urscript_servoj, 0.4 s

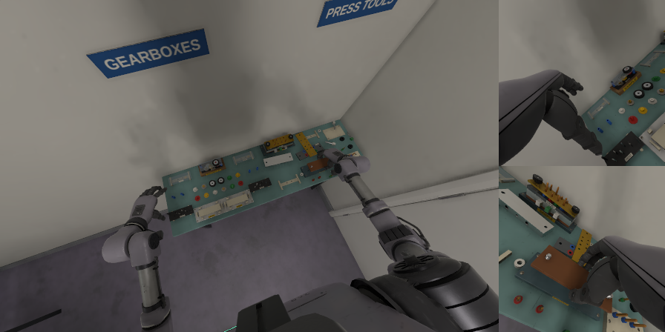R joints -9 36 80 45 -36 -10, 407 -520 73, 0 2 -100, 100 -1 0, 44, tips 15 16 124, 23 75 125, 5 75 125, -12 43 56, -28 40 51. L joints -14 14 123 22 -59 -7, 435 276 231, 21 -9 -97, -94 24 -23, 96, tips 15 12 123, 26 -105 124, 5 -106 125, -16 -106 122, -40 -102 103. Torso joints 646. Base. Camera 212 -19 933, 34 -13 -93, -35 -94 0
servoj([-0.1569, 0.6307, 1.3942, 0.7811, -0.6293, -0.1711]) # right
rq_move(137) # right
set_thumb([0.015, 0.016, 0.124]) # right
set_index([0.023, 0.075, 0.125]) # right
set_middle([0.005, 0.075, 0.125]) # right
set_ring([-0.012, 0.043, 0.056]) # right
set_little([-0.028, 0.040, 0.051]) # right
servoj([-0.2464, 0.2475, 2.1497, 0.3824, -1.0213, -0.1167]) # left
rq_move(0) # left
set_thumb([0.015, 0.012, 0.123]) # left
set_index([0.026, -0.105, 0.124]) # left
set_middle([0.005, -0.106, 0.125]) # left
set_ring([-0.016, -0.106, 0.122]) # left
set_little([-0.040, -0.102, 0.103]) # left
set_torso([0.646])
set_base([0.000, 0.000, 0.0000])

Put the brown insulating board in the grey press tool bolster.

servoj([-0.0895, 0.5723, 1.2509, 0.8286, -0.5844, -0.3082]) # right
rq_move(177) # right
set_thumb([0.019, 0.043, 0.118]) # right
set_index([0.022, 0.061, 0.123]) # right
set_middle([0.005, 0.062, 0.122]) # right
